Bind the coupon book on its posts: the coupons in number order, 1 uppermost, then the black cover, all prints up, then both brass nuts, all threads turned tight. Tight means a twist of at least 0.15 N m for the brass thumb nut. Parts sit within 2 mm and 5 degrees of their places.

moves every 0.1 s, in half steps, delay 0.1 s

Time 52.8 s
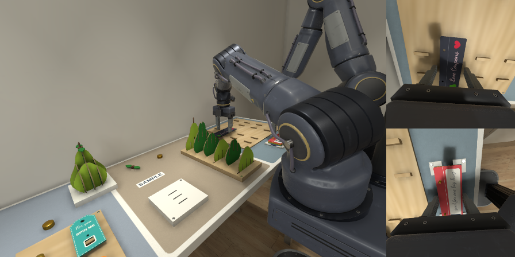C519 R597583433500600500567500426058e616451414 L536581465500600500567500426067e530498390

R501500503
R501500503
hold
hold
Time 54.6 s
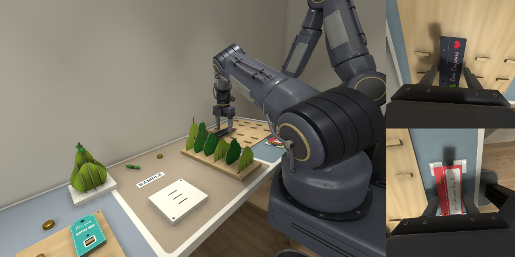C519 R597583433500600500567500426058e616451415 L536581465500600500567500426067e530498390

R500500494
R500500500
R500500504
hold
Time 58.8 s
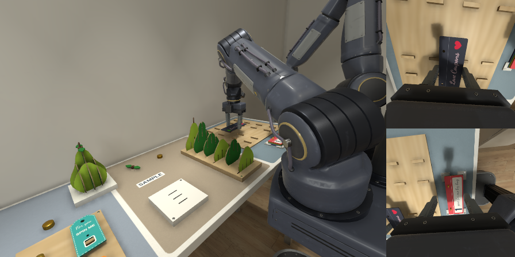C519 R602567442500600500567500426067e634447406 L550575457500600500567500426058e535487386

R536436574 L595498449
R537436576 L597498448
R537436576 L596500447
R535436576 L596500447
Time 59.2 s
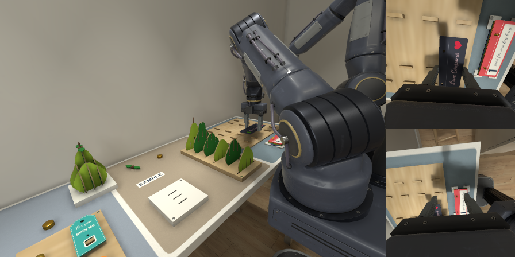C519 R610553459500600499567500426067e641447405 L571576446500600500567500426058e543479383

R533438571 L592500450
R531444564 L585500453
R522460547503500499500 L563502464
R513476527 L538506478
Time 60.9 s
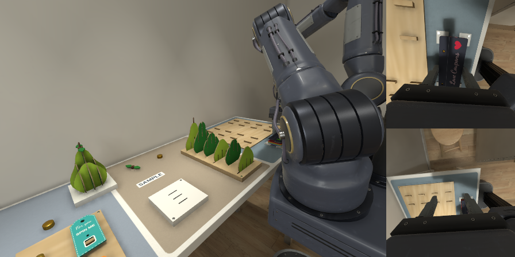C519 R619537479500600500567500426067e637448409 L597581433500600500567500426058e558477382

L501506498
L501506498
hold
hold
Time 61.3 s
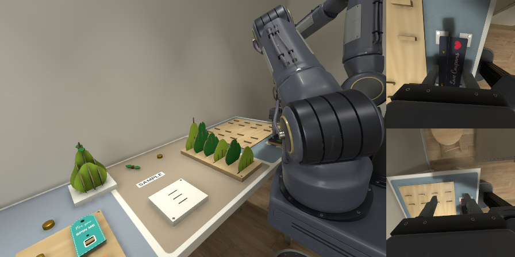C519 R619537479500600500567500426067e637448409 L597583433500600500567500426058e558478383

hold
L499498497500500500510
L499498497500500500509
hold
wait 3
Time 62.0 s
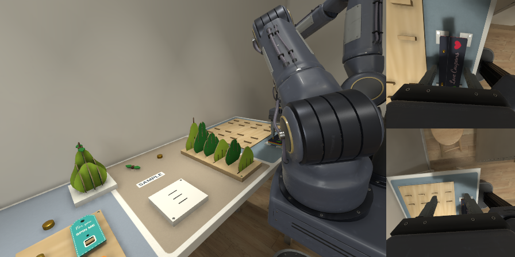C519 R619537479500600500567500426067e637448409 L597583433500600500567500426067e558478383

L501492498
L501478498
L499460497
L495442496e483476483
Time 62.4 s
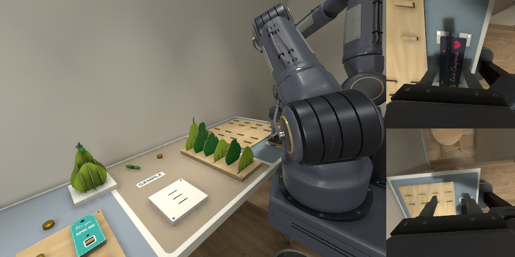C519 R619537479500600500567500426067e637448409 L597580433500600500567500426067e558477382

L483432493500496500472e475470475
L464430493500492500500
L444426489500486500500
L422424485500482500500
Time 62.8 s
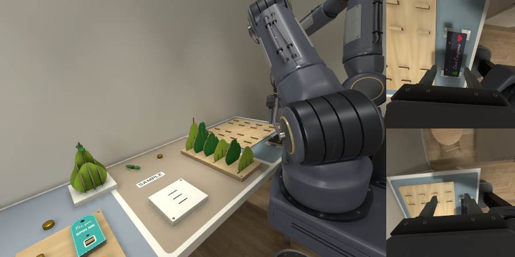C519 R619537479500600500567500426067e637448409 L591565432500600500570500429067e553470376

L410424484500480500500
L403420484500478500500
L402426481499478502500
L400434481499478502500
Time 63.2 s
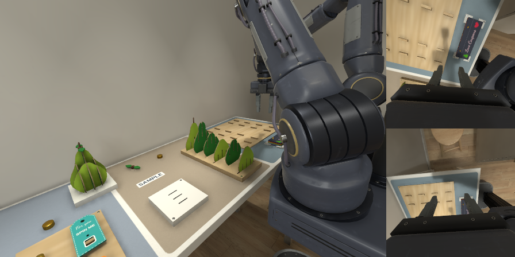C519 R619537479500600500567500426067e637448409 L569546429500600500582500443039e539459362

L396444481500476500500
L389460481500474500500
L383474480500474500500
L381488480500476500500
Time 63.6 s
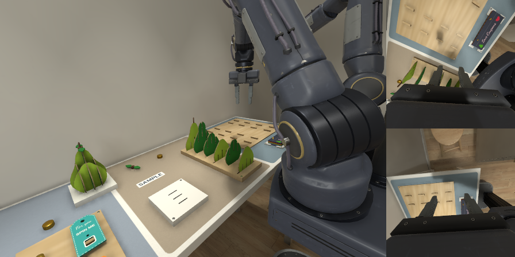C519 R619537479500600500567500426067e637448409 L548537425500600501590500457039e532456353

L379496479499474502500
L379498481499474502500
L383498480500476500500
L381500480500474500500
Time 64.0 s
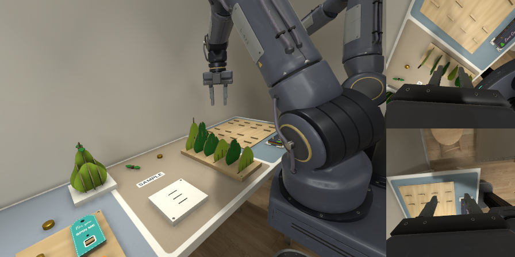C519 R619537479500600500567500426067e637448409 L518537421500600500598500478039e522456346

L379498479500474500500
L381498480500474500500
L377500480499474502500
L381500480499476502500
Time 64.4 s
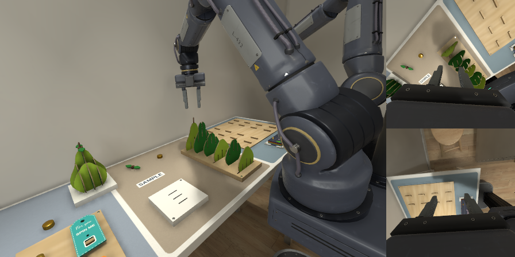C519 R619536479500600500567500426067e637448409 L494536417501600500600499495039e516458344

L379502479502474501500
L383510480502472501500
L393534482499476502500
L416566485499482502500
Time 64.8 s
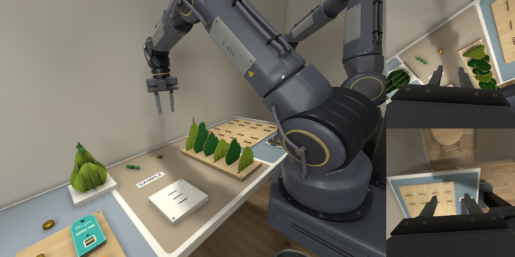C519 R619536479500600500567500426067e638448409 L466540413500600500599500517039e506466347

L444594489502490501500
L474612494502496501500
L494612498
L501610498
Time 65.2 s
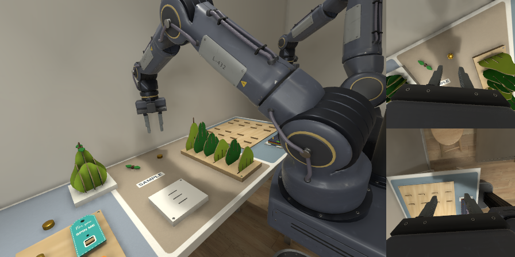C519 R619536479500600500567500426067e638448409 L458560412500600500598500522039e500473350

L501590498
L501566498
L503542499
L503532499
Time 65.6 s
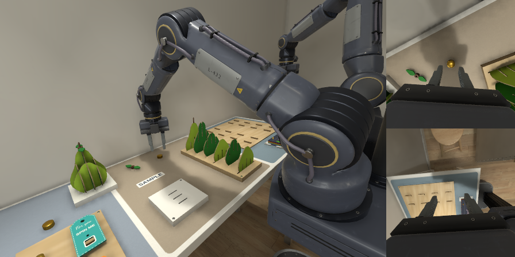C519 R619536479500600500567500426067e638448409 L458578412500600500598500522039e496480355

L501522498
L501512498
hold
hold
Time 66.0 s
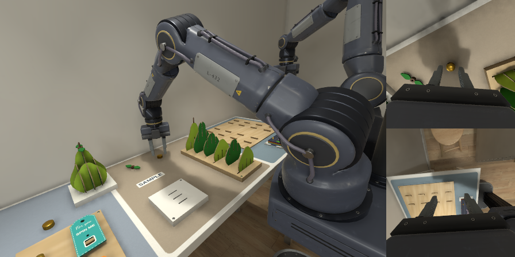C519 R619536479500600500567500426067e638448409 L458582412500600500598500522039e495483356

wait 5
L501504503
L500512504
L499516502
L499516497500500500472
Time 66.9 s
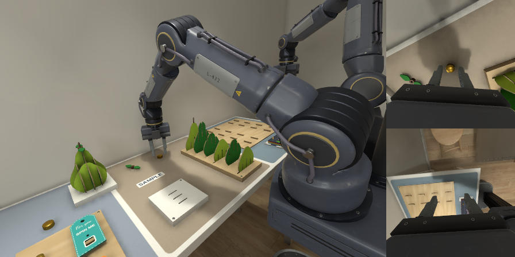C519 R619536479500600500567500426067e638448409 L458584413500600500598500522039e495484357

hold
hold
L503498499
hold
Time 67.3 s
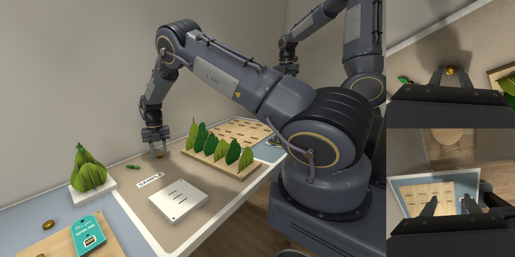C519 R619536479500600500567500426067e638448409 L458586413500600500598500522034e495485357

hold
L501498498
L501486498
L501468498
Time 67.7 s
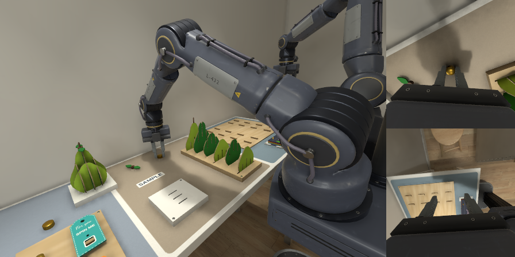C519 R619536479500600500567500426067e638448409 L458586413500600500598500522021e495485357

L501438498
L501412498
L501392498
L503382499
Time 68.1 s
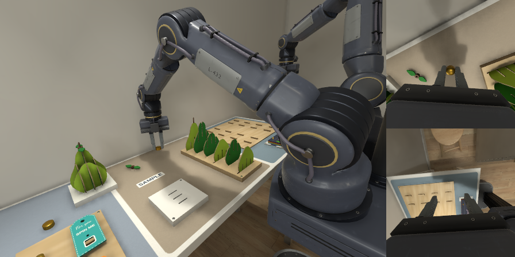C519 R619536479500600500567500426067e638448409 L458573413500600500598500522021e497479354

L507376498
L519382501498496499500
L548400508498474499500
L580422516500452500500
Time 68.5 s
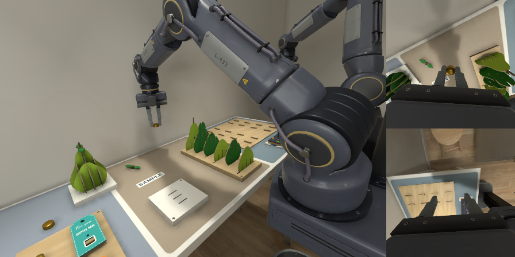C519 R619536479500600500567500426067e638448409 L460547413500600500597500523021e503470350

R503498499 L602456520500438500500
L615482523500430500500
L621496525500428500500
L622498524500428500500
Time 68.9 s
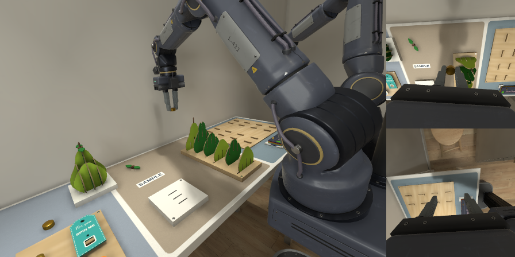C519 R619536479500600500567500426067e638448409 L480536418500600500578500562021e515461349

L622498524501428498500
L620500523501430498500
L621500525501430498500
L622498524500428500500
